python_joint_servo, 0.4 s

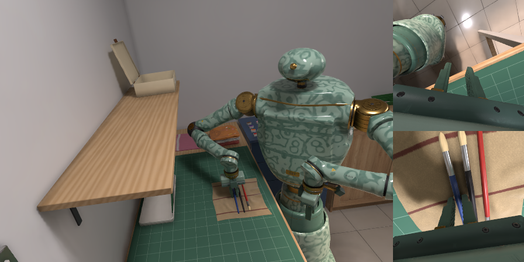R joints 43 62 -74 134 81 -98 65, 283 -235 798, -2 4 -100, -58 81 4, 15. L joints 80 36 -96 130 101 -105 34, 324 112 872, -1 0 -100, 100 -7 -1, 30. Torso joints 314. Base. Camera 1076 223 1606, -70 -56 -43, -57 81 -13
right.servo_j([0.754, 1.084, -1.294, 2.346, 1.413, -1.712, 1.136])
right.gripper.move(0.015)
left.servo_j([1.391, 0.629, -1.671, 2.270, 1.770, -1.834, 0.601])
left.gripper.move(0.030)
torso.move(0.314)
base.move(0.000, 0.000, 0.000)

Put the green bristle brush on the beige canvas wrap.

right.servo_j([0.822, 1.131, -1.268, 2.415, 1.531, -1.771, 1.171])
